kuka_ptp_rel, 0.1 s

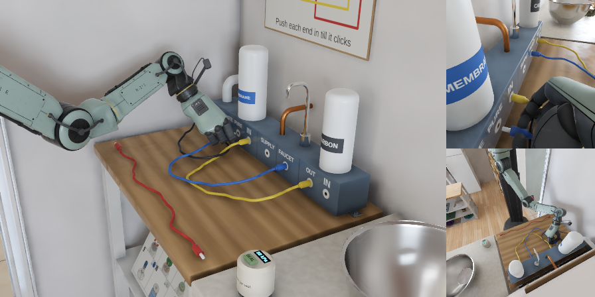R joints -47 41 67 -36 -93 119, 672 436 890, 41 35 -84, 40 -90 -18, 1, tips 23 40 129, 25 67 131, 8 54 75, -14 52 67. Torso joints 594. Base. Camera 568 -889 1465, 6 91 -41, 100 -7 0

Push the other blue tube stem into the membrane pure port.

PTP_REL {A1 0.03, A2 0.11, A3 -0.11, A4 0.01, A5 0.02, A6 -0.01}
GRIP(0.0)
SET_thumb({thumb_x -0.1, thumb_y -1.5, thumb_z 0.6})
SET_index({index_x -0.5, index_y 1.5, index_z 0.7})
